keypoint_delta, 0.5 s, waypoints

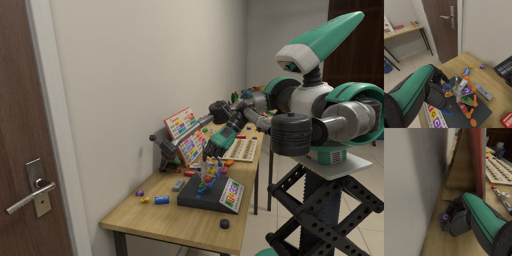R -163 504 1152, -46 85 26, 50 0 86, 16, tips 15 25 124, 15 69 125, 7 43 74, -10 40 66, -21 39 59. L 50 346 892, -39 88 26, 55 0 83, 23, tips 15 -20 124, 15 -73 125, 7 -43 69, -10 -40 59, -22 -40 53. Base. Camera 519, -1 25 97, 100 4 0

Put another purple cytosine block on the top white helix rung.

R500501500505501510494501491t500506499i501494499m500500494r500500495l501501496 L507484496502499503497499495t499501500i500499500m499500505r500500505l500500505 B500500500
